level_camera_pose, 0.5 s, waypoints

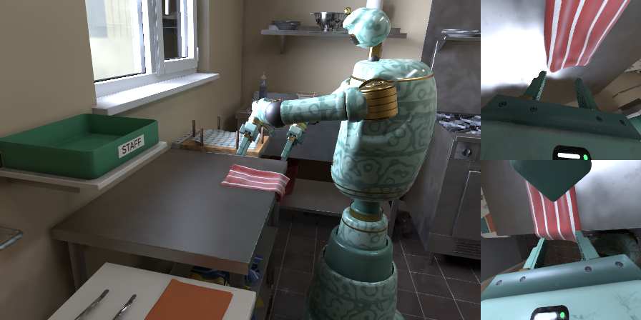R 191 458 1324, -41 81 -42, 14 51 85, 56. L 15 457 1354, -41 83 -39, -14 -48 -87, 56. Base. Camera 1413, 1 34 94, 100 -3 0
R548614581459581458514551585056 L504614588459583461486452413056 B500500500

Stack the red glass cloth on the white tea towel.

R546609589459590487486508599059 L506607576458591498513504401061
